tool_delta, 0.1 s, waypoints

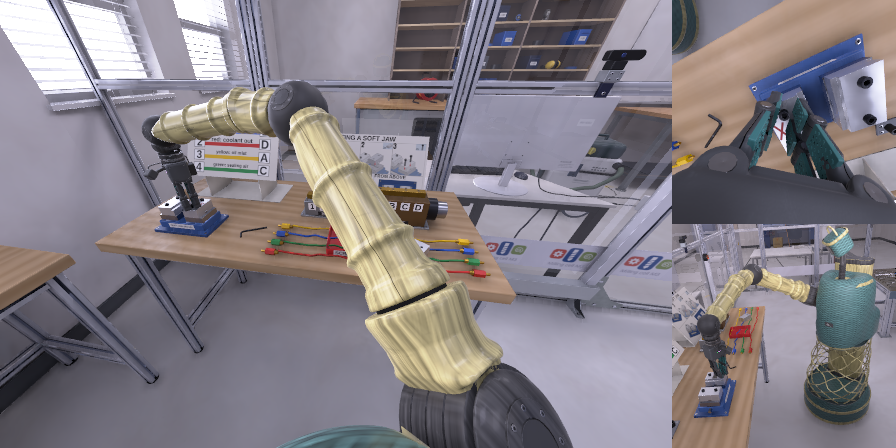R -500 370 679, 0 100 0, -65 0 76, 18. Base. Head -42 34. Camera 482, 0 56 83, 100 0 0

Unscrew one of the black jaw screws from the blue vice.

R500500500499500567500 B500500501 E503500
